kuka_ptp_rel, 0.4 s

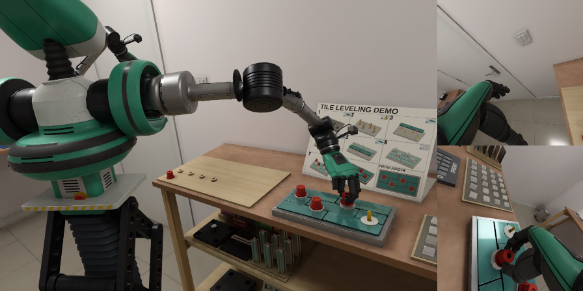R joints 71 97 -106 73 76 -81 138, 147 -728 920, 1 0 -100, -91 -41 0, 19, tips 14 30 124, 24 65 125, 6 62 124, -10 42 56, -22 42 51. L joints 85 19 -49 87 46 -107 47, 548 61 1294, 0 0 -100, -100 0 0, 96, tips 15 12 123, 21 -106 124, 4 -106 125, -13 -107 122, -28 -104 102. Torso joints 374. Base. Camera -705 -555 1412, 92 21 -33, 18 -97 -13

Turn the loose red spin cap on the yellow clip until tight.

R: PTP_REL {A1 -3.89, A2 -10.98, A3 -0.09, A4 -23.78, A5 20.58, A6 -8.57, A7 10.06}
R: GRIP(4.9)
R: SET_thumb({thumb_x -3.3, thumb_y -16.2, thumb_z 5.0})
R: SET_index({index_x 2.1, index_y 11.2, index_z 3.2})
R: SET_middle({middle_x 0.2, middle_y 4.7, middle_z 1.9})
R: SET_ring({ring_x 0.2, ring_y 0.7, ring_z -0.2})
L: PTP_REL {A1 -0.05, A2 0.14, A3 0.08, A4 0.26, A5 0.05, A6 -0.09, A7 0.06}
